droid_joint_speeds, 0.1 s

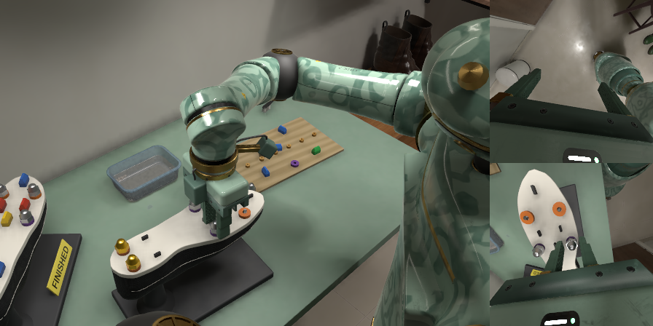R joints 94 21 -72 109 -141 136 166, 433 -54 186, -1 1 -100, -76 65 1, 30. L joints 126 13 70 109 24 116 14, 202 580 300, 0 0 -100, 0 -100 0, 110. Torso joints 259. Base. Camera 273 466 787, 16 -74 -66, -97 -23 2

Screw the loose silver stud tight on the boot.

[0.01, 0.00, 0.00, 0.01, 0.01, 0.01, 0.01, 0.73, 0.00, 0.01, 0.00, -0.01, 0.00, 0.00, 0.00, 0.00, 0.000, 0.000, 0.000, 0.00]
